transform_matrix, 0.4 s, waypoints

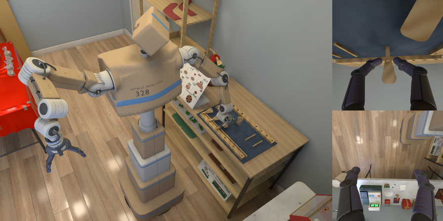R 287 -521 525, 0 0 -100, 0 100 0, 126, tips 0 -74 146, 0 74 147. L 224 631 64, 0 72 -70, -100 1 0, 25, tips 0 22 146, 0 -20 146. Base. Camera 968 -446 1417, -59 36 -72, 51 86 2
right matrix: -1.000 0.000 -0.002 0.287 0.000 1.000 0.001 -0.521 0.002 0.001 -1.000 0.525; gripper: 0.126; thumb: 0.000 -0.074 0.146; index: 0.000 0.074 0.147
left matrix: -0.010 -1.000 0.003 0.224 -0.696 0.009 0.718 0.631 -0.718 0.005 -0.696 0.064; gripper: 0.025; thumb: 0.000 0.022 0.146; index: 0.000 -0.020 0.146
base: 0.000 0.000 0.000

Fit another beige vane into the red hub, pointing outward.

right matrix: -1.000 0.000 -0.001 0.287 0.000 1.000 0.001 -0.521 0.001 0.001 -1.000 0.525
left matrix: -0.018 -1.000 0.018 0.225 -0.699 0.025 0.715 0.658 -0.715 0.001 -0.699 0.037; gripper: 0.021; thumb: 0.000 0.020 0.146; index: 0.000 -0.019 0.146
